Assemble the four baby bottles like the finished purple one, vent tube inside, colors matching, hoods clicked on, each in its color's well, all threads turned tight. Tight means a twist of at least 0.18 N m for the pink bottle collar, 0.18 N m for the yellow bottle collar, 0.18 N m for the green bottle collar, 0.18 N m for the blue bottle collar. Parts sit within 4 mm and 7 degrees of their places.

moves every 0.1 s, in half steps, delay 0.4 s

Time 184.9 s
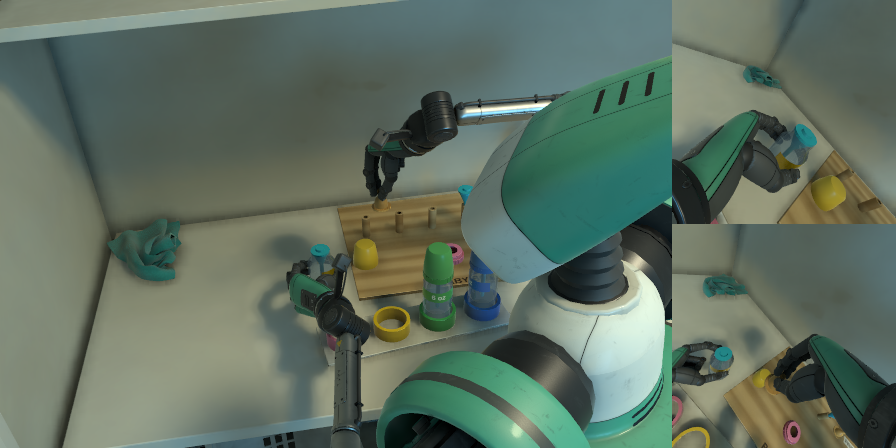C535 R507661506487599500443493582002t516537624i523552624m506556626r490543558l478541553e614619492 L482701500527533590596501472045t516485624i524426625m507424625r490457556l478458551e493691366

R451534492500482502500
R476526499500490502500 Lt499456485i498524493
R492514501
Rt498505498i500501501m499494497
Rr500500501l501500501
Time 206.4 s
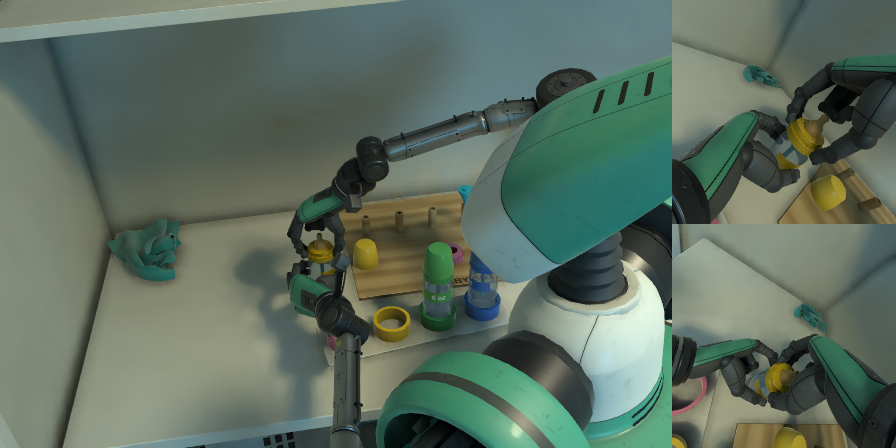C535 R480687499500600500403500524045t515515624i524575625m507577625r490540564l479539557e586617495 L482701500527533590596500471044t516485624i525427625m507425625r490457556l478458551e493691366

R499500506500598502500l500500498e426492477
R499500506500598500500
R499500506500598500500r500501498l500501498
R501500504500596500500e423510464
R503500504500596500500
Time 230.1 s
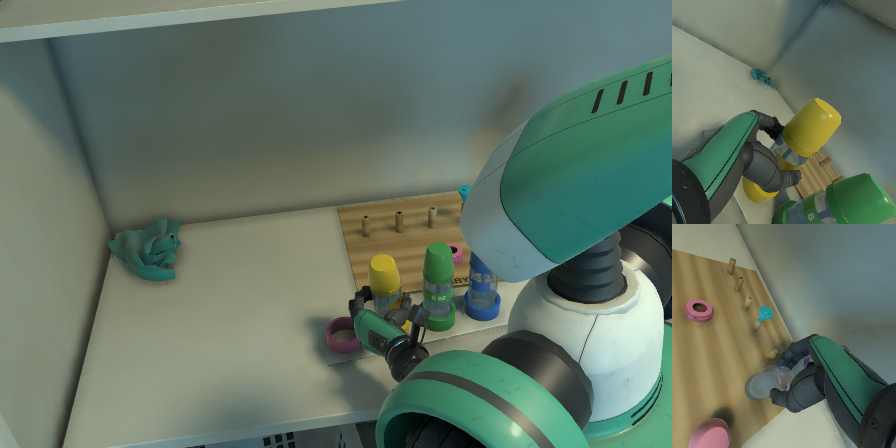C535 R596687548500600500428500569033t515521625i524568626m506570626r490540566l479539559e656642459 L512693471528516595596500471045t516487625i524428625m507426625r490457556l478458551e510701337

Rt501512498m500494498r500500497l501501497 L504506514484500504500
Rr500500497
Rl500500498 L500500500
Rr500500497l500500498
hold
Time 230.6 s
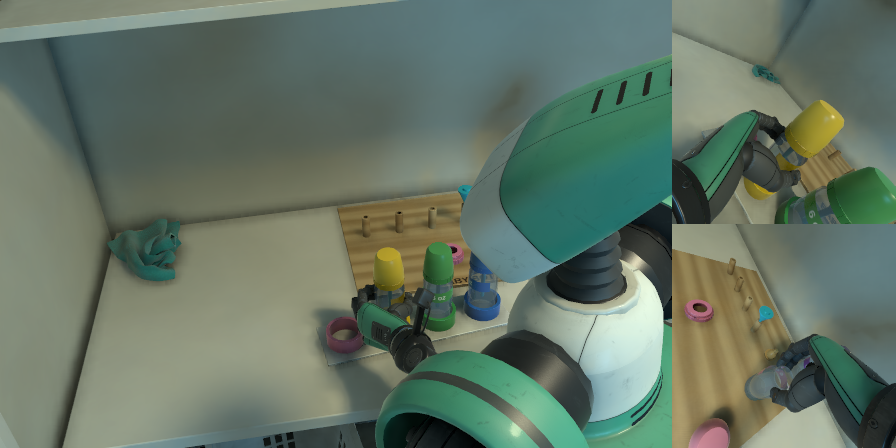C535 R596687548500600500428500569031t515522624i523568626m506569626r490540563l479539557e656642459 L513695474527530591596500471045t516487624i524427625m507426625r490457556l478458551e507701343

Rt500512497r500501497l500501498
hold
hold
R498482498m500493498r499501499l500501499 L500506500
R489464495500498500500 L500514500t500485498i499507499m499506498e497498496
R466458484e495498509 L500516500t500495500i500502500m500502500e497498496
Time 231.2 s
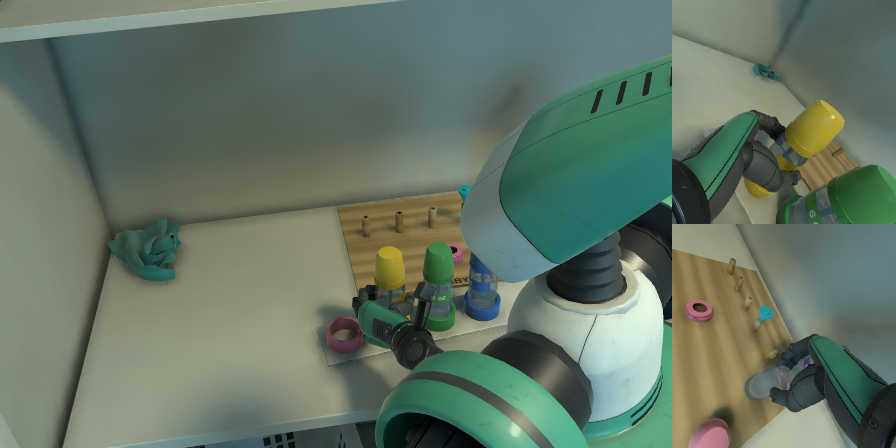C535 R596687548500600500428500569031t516522624i523568626m506569625r491541558l479541553e656642459 L513696475527533591596500472045t516487624i524427625m507426625r490457556l478458551e507701344

R440462474500498498500t500511498r500501499l500500499e494498513 L500514500t500501500i500499500m500499500e499500496
R419470466500496498500 L500510500t500501500i500499500
R406478464500496500500t500513497i499494498m500492497r500501499 Lt500501500i500498500m500498500
R402486461500496502500 Lt500502500i500498500m500497500
R402490459500496502500t501514497 L497498496t500505500i500493500m500493500r500501501l500501501
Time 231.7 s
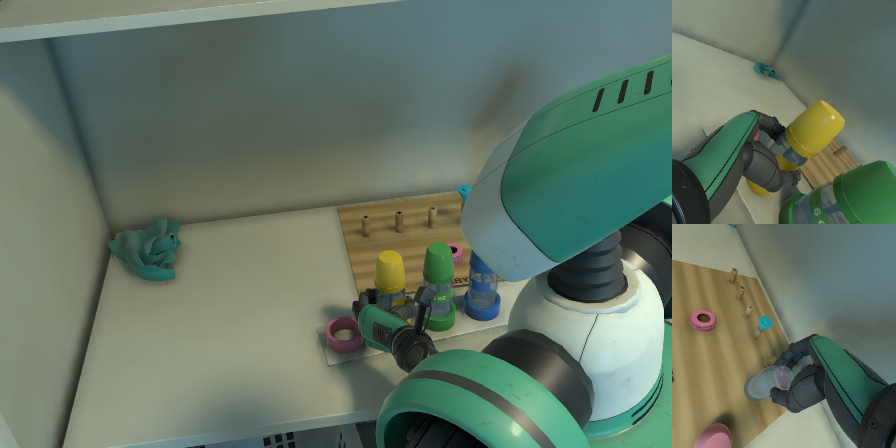C535 R591680545500600500427500568031t515522624i523568626m506569626r490542557l478542551e655641459 L513699475527533591596500472047t515488625i524427625m506425625r490457556l478458551e507701343

R402492459500496500500 L493498475t499508499i500489500m500490500r500501502l500500503
R402492459500496500500e465484543 L485496451t499505500i500490500r500502506l500501504
R402496459500496500500e463484543 L481494434t499501500r500501504l501503504
R402496459500496502500e458478546 L478494428t500498500r500502506l501502505
R402498459500496502500 L481496436i500499500r500501505
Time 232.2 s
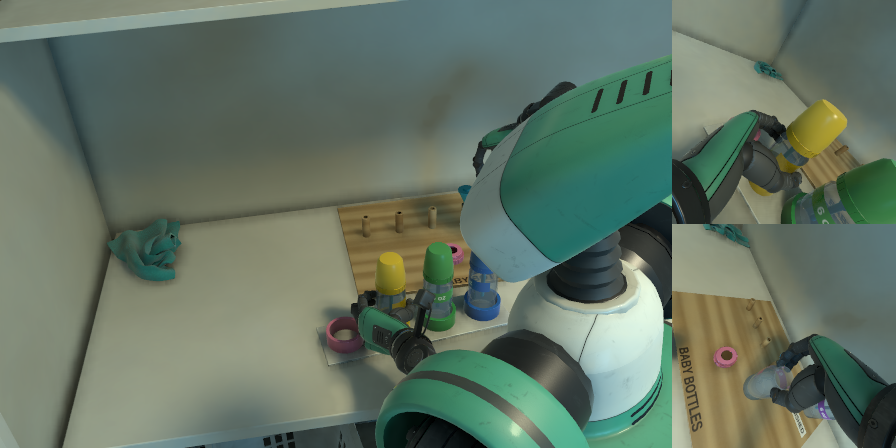C535 R567676535500600500425500566031t515522624i523567625m506569625r490543556l478542551e652637466 L513699474527533591596500472057t516492625i524421625m507419625r490457556l478459552e507701343

R402500459500496500500 L488498453
R402500459500496500500 L493496475r500500502l500500502
R402502461500496502500
R404502460500496502500
R404502460500496500500e420470539
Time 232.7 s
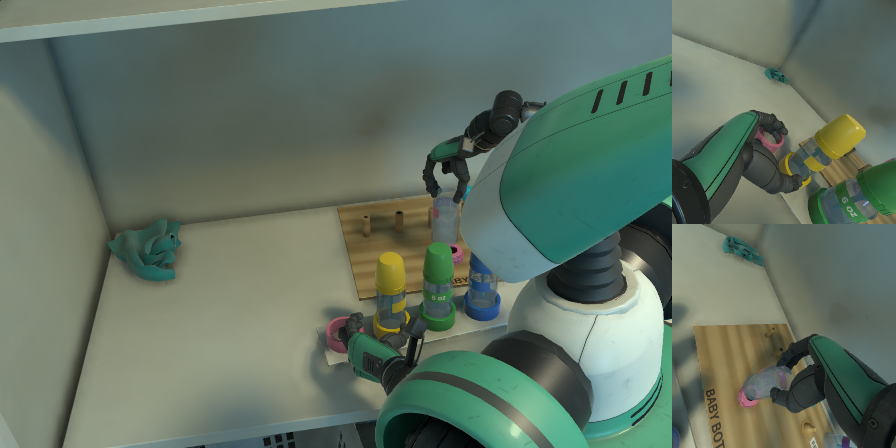C535 R540675524500600500422500563031t515522624i523567625m506569625r490543556l478542551e641631478 L508698458527533591596500472066t515494624i524413625m507413625r490460564l478461558e503699327

R402504459500496500500t501517496i500493498m499491496e414466534
R402504459500496502500
R404508458500496502500
R404508460500496502500m500491497
R408512462500496500500
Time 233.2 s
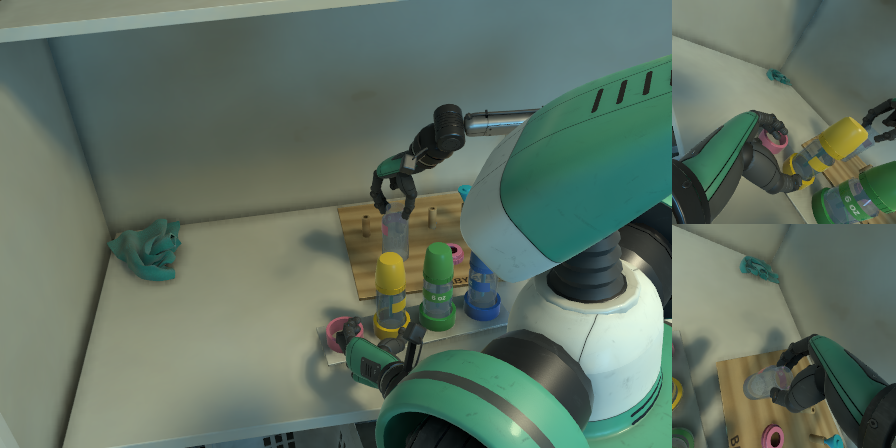C535 R514676513501600500420501560031t515522624i523567625m506569625r490543556l478542551e621624490 L507698456527533591596500472066t515494624i524413625m507413625r490460566l478461560e503698324

R415512465500496500500e413488501
R436512472
R459512481502498502500
R481508490
hold
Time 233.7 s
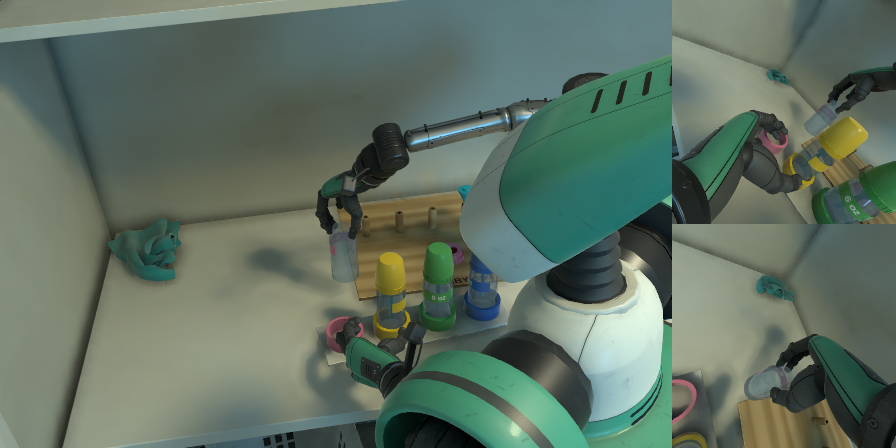C535 R489679502501600499418501557030t515522624i524567625m506569625r490543556l478542551e596619495 L507698456527533591596500472066t515494624i524413625m507413625r490460566l478461560e503698324

hold
hold
hold
R500506500502500500500
R500514498506500499500
